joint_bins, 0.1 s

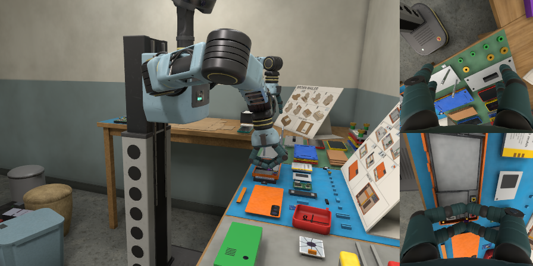R joints 103 38 -116 128 74 -70 92, 383 -101 32, 21 0 -98, 98 2 21, 0, tips 19 -7 108, 19 7 108, -19 8 109, -19 -8 109. L joints 33 107 -26 130 106 -87 -89, 331 370 154, 0 0 -100, 50 87 0, 112, tips 19 66 131, 19 -66 131, -19 -66 131, -19 66 131. Torso joints 627. Base. Camera 438 -938 321, -32 92 -21, 94 33 1

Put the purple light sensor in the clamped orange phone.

128 128 128 128 128 128 128 0 128 128 128 128 128 128 128 128 128 128 128 128 128 128 128 128 128 128 128 255 128 128 128 128 128 128 128 128 128 128 128 128 128 128 128 128
